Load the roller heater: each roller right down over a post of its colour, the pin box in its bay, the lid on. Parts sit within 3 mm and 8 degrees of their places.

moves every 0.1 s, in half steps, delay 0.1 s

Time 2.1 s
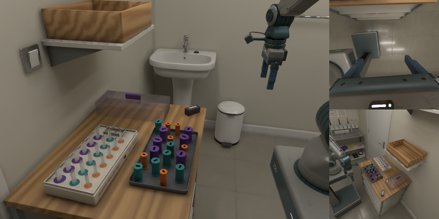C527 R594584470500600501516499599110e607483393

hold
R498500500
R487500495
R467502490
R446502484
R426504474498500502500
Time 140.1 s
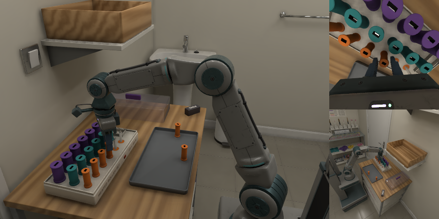C527 R451631435500600500461500592033e534556412

R550456517
R576474529
R589494535
R594508542
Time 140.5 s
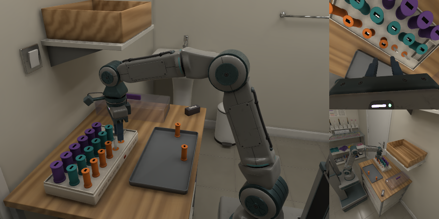C527 R463624440499600500461499592033e542552409

R593512546500502500500
R592514550
R590514553
R584514561
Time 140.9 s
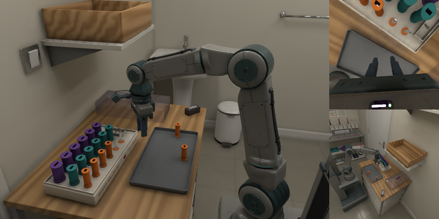C527 R482627450499600500462499593033e554548405

R582516564500502498500
R577516567
R574516573500502500500
R569516578
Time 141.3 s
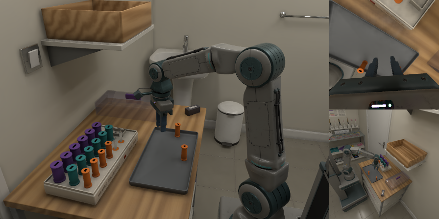C527 R501630466499600500463499593033e560547405

R564516579
R553514573500502498500
R543514565
R530514548
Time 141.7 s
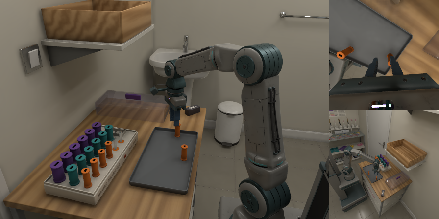C527 R512633480500600500464500593033e560548410

R518512532
R507504516
hold
R500500500
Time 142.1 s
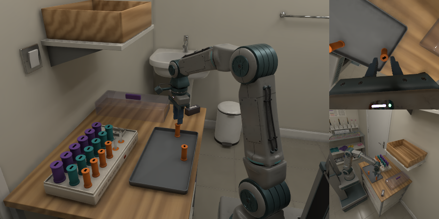C527 R515635486500600500464500593033e559549414

hold
R500502500
R500512500
R500524500500502502500
R500536500
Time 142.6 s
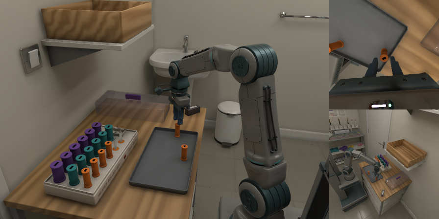C527 R515637486500600501464499593033e559549415

R500542498500500500500
R500534498
R500520500
hold
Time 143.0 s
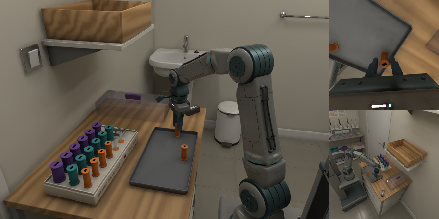C527 R515644486499600500464499593033e558550417

hold
R500500500
R500500500500500500487
hold
hold
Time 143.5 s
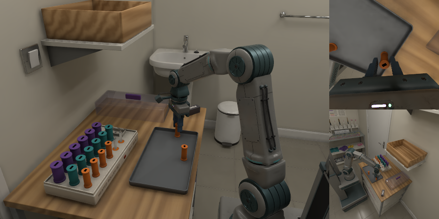C527 R515645486499600500464499593031e558550417

hold
R500488500
R500466500500500500493
R497452483500500500504
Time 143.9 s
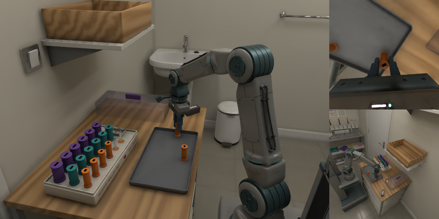C527 R515643486499600500464499593024e558550417

R492452454
R485460430500506500500
R476468420500516500500
R466474420500524500500
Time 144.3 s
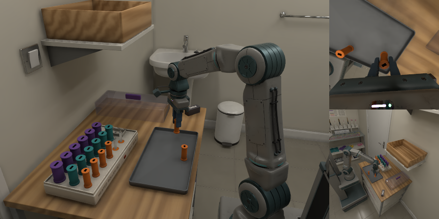C527 R513634475499600501467499595024e561547408

R459476425498530500500
R450476432498534500500
R440476438498536500500
R433478447500536500500
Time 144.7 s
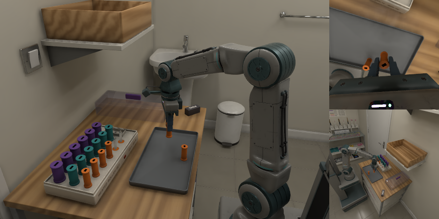C527 R503628460499600501489499599024e563546400

R427478454500536500500
R422478463500536500500
R418478470498536500500
R417478478500536502500
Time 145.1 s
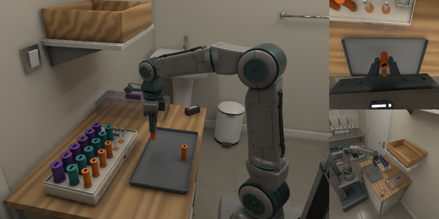C527 R488624450500600501516499599024e560546400

R415478484500536502500
R412480490500536500500e448520537
R411484496500536500500
R416488501500538500500
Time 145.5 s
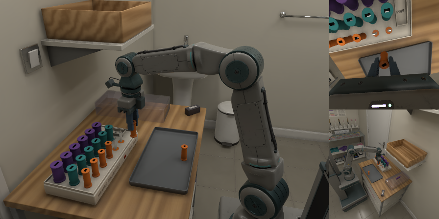C527 R470619447500600500541500591024e549549407

R427494499500536502500
R445504502500532502500
R465510504500528500500
R482512501500518500500
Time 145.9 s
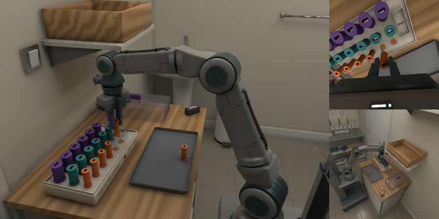C527 R456619447499600500563501578024e538555412

R494508501500508500500
R500500500
hold
hold
R500504498
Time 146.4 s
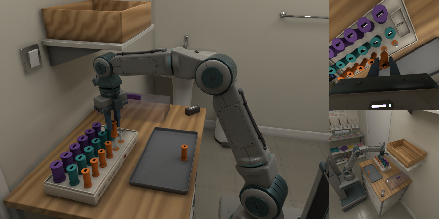C527 R454620447500600500567500574024e535556413

R500508498
R500514498502500502500
R500522500
R502530500500500500500
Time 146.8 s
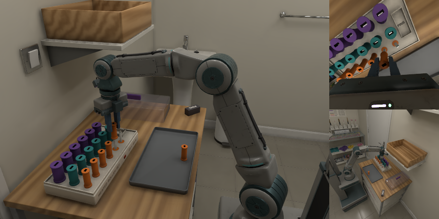C527 R454622447499600500567501574024e536556413

R500538500
R500542500
R500542500
R500534500
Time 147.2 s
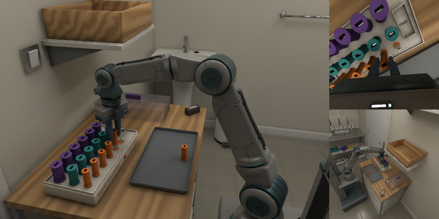C527 R454631447499600500567500574024e535557413

R500522500
R500510500
hold
hold
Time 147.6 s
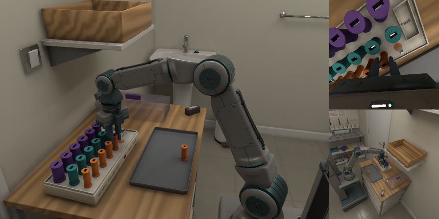C527 R454634447499600500567500574024e534557414

R500500500500500500510
R500500500500500500508
R500496500
R500478500
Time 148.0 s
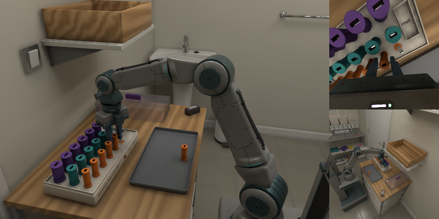C527 R454634447499600500567500574032e534557414

R502456498
R513436496
R527432495
R555456490503494505500
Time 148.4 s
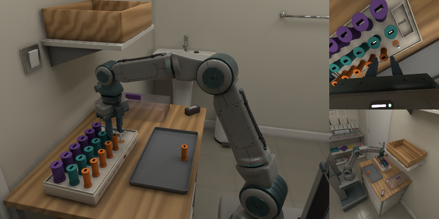C527 R456624447499600500567501574032e536556412

R582490485507488507503
R597510482508484510500
R597518484508482512500
R596522487510480512500
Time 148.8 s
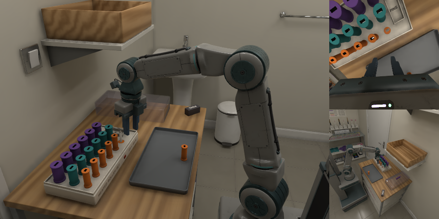C527 R473623444493600505560501580035e551548403

R596522489510480512500
R595522493508480514500
R596524498508480514500
R595524502508478514500
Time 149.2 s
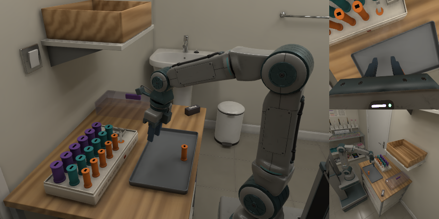C527 R493627442481598509548501588035e570544389

R593522505508480514500
R583522512505480515500
R568520515505480515500
R548516515504482511500
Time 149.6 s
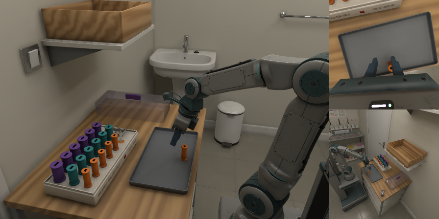C527 R512632444469595511534501594035e584545378

R530512512504486509500
R513508508
R506504503
R500500500
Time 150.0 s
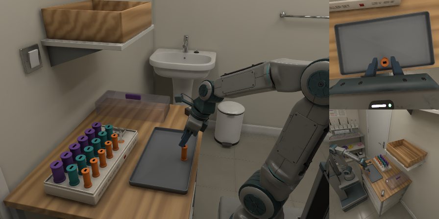C527 R517635446463592510526500597035e588546376

hold
R500500500
R500512502
R502524500
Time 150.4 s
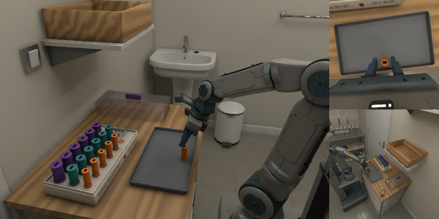C527 R517635446463592510526500597035e588546376

R500536500
R500540500
R500534500
R500520500
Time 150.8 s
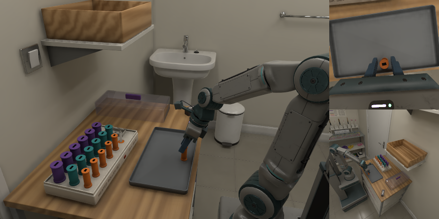C527 R517642446463593510526500596035e586545379

R500508500
hold
hold
R500500500500500500485
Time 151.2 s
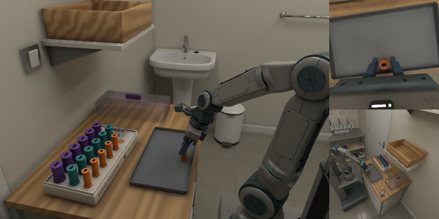C527 R517644446463592510526500596035e585545380

hold
hold
hold
R500496500
R500478500500500500493
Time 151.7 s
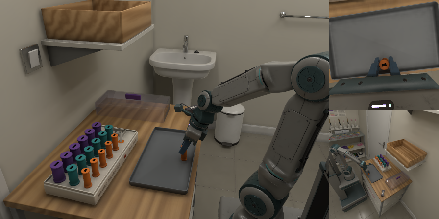C527 R517644446463592510526500596024e585545380

R496456499500500500504
R477442506
R451440511
R423448518
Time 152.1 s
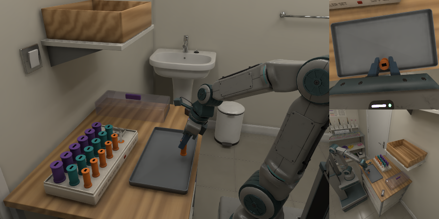C527 R516636446463592511526500596024e587546378

R406456523500502500500
R396464525500506500500
R394468525500508502500
R394468525500506502500
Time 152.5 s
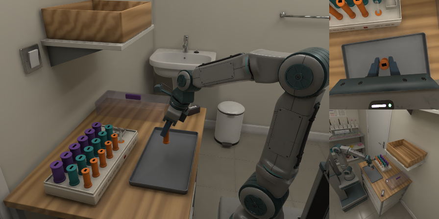C527 R497626451464593511528500596024e577544385

R393470527500506502500
R393472527502506500500
R394476525502508502500
R404482523500508502500
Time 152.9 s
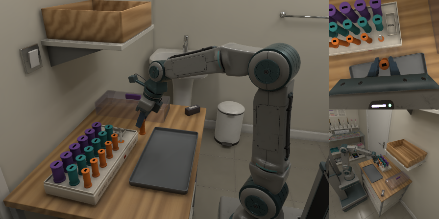C527 R474620456465593512533500595024e563545396

R419492519500506502500
R444504514500506500500
R466512508502504500500
R485508503
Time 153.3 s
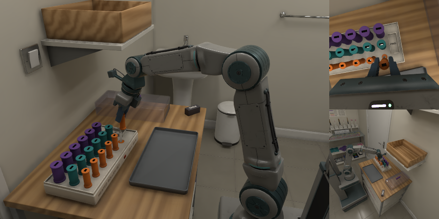C527 R457618460465593514537501593024e550549404

R496502501
hold
hold
R502504500
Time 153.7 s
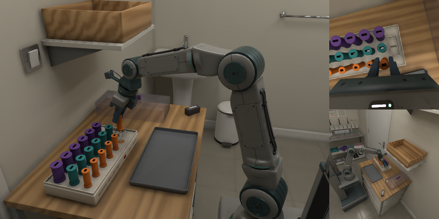C527 R455619460465592515538500592024e549549405

R502510500
R502516500
R500522500500502500500
R500530500
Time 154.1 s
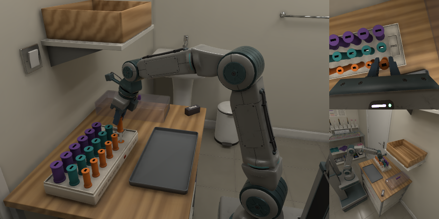C527 R456622460465592515538500592024e548549405

R500538500
R500542500e497504514
R500540500e497504514
R502532500e495502507
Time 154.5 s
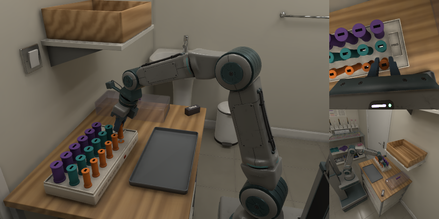C527 R455630460465593515539500592024e547550406

R500522498
R500512500
hold
hold
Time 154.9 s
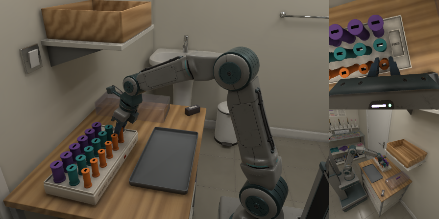C527 R455634460465592515539500592024e546550407

R500502500500500500510
R500498500500500500508
R500480500
R500454500
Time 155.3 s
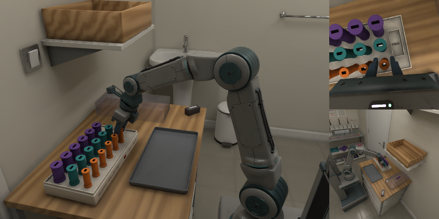C527 R455633460465592515539500592032e546550407

R504430503
R512420512
R536436537498504498500
R562466560497508495540
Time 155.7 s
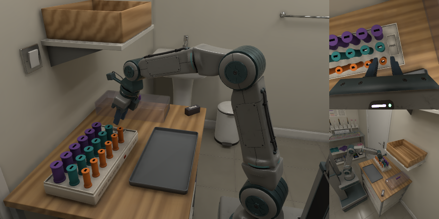C527 R457619462465592515539500592032e549549405

R575494575496512491540
R577510578496514491540
R575520575496516491526
R577524576496516491500
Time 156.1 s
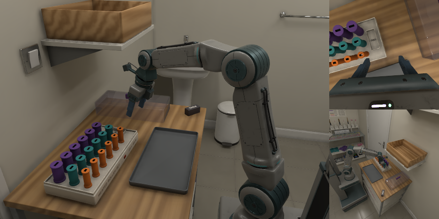C527 R473618478471595515547500588091e552549408

R577526576496516491500
R575526575494516491500
R577524576494516491500
R577526576494514491500
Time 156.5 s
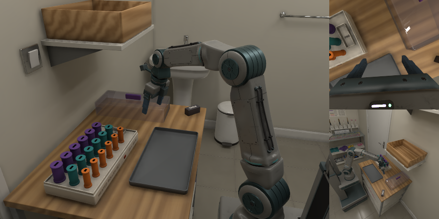C527 R489623493479597514557501582094e552551414

R576526573496514491500
R576524573495516493500
R576524573493516493500
R577526576493516493500
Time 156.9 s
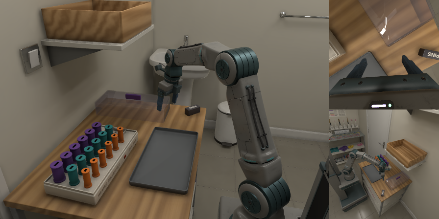C527 R505629509486598511566500575094e551554423

R575526575493514493500
R578524574493514493500
R578526574493516493500
R574526573493516493500
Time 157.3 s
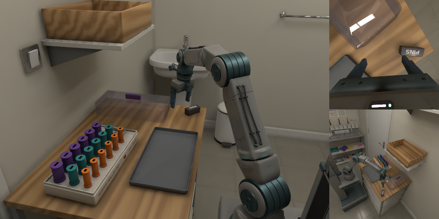C527 R521634525493599507574501568094e550561436

R565524565493516493500
R557522553493514493500
R542518538495512495500
R528514526494510497500
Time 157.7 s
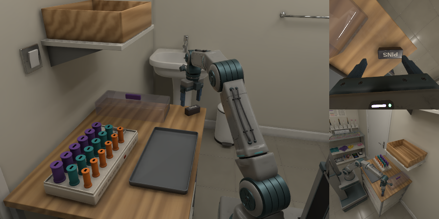C527 R534639538498600502581500559094e551571449

R512508512
hold
hold
hold
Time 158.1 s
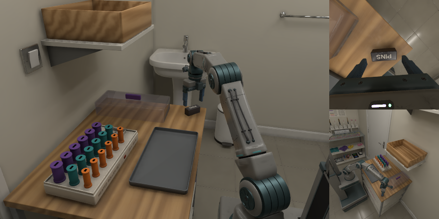C527 R537640541499600500582500557094e552575454

R498512500500500498500
R498524500
R498538500
R500544500
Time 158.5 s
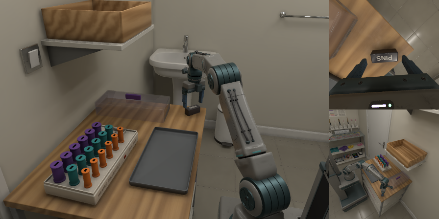C527 R536644541500600501582500557094e551575454

R500536498
R500522498
hold
R500502500
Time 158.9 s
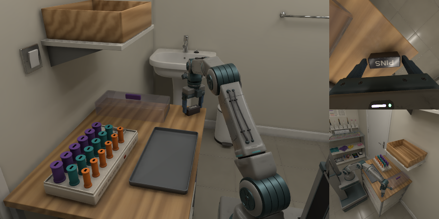C527 R537650540500600500582500557094e551576455

R500500500500502500477
hold
hold
hold
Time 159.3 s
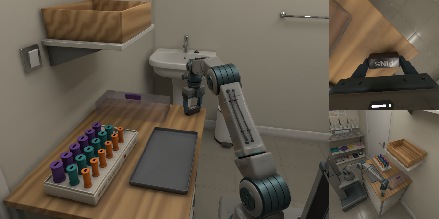C527 R537650540500600501583500556079e551576455

R500496500
R500478500
R500454498
R494434489
R480430474
